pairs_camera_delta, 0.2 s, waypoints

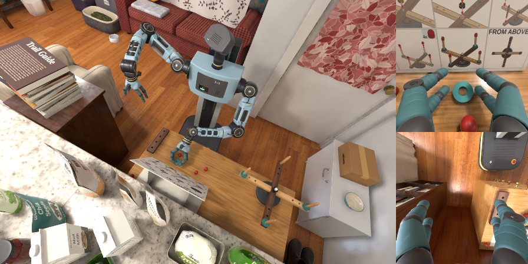R -397 -236 1160, -12 52 84, 93 35 -9, 112, tips 19 -66 131, 19 66 131, -19 66 131, -19 -66 131. L -139 191 1181, -46 89 4, -87 -46 16, 48, tips 19 32 131, 19 -32 131, -19 -32 131, -19 32 131. Base. Camera 1831, 12 -53 -84

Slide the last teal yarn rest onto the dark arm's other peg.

R: position x=+0 y=+0 z=+0 rotation rx=+0.0 ry=+0.0 rz=+0.0 | L: position x=-1 y=+5 z=+6 rotation rx=+0.1 ry=-0.1 rz=+0.0 grip=+1 thumb thumb_x=+0 thumb_y=-1 thumb_z=+0 index index_x=+0 index_y=-1 index_z=+0 middle middle_x=+0 middle_y=+0 middle_z=+0 ring ring_x=+0 ring_y=+0 ring_z=+0
